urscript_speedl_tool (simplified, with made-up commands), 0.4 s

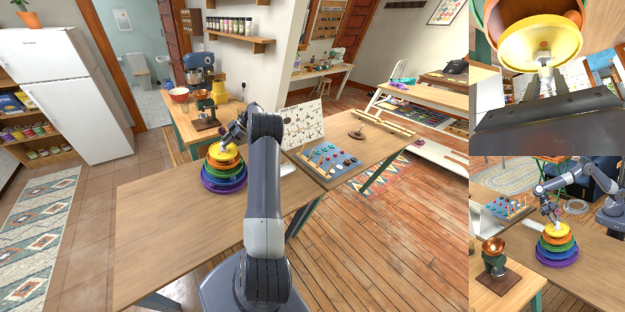R -56 495 648, -68 69 -22, 31 0 -95, 29. Base. Head -30 42. Camera 749, 0 67 74, 100 0 0

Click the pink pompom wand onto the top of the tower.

speedl(in_tool([0.009, 0.000, 0.007, 0.00, 0.00, 0.00]), a=5)
rq_move(255)
set_base([0.000, 0.000, 0.000])
set_head([0.00, 0.00])
